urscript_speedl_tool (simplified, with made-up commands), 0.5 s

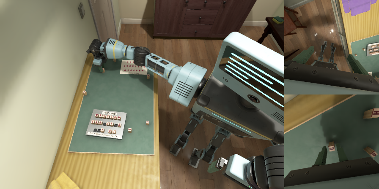R -301 901 814, -1 100 -1, 23 1 97, 31. L 251 503 35, 0 100 0, -84 0 54, 110. Base. Camera 949, 0 84 54, 100 0 0

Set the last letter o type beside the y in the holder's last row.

right: speedl(in_tool([0.000, 0.000, 0.005, 0.00, 0.00, 0.00]), a=5)
right: rq_move(254)
left: speedl(in_tool([0.000, 0.000, 0.000, 0.00, 0.00, 0.00]), a=5)
left: rq_move(0)
set_base([0.000, 0.000, 0.000])
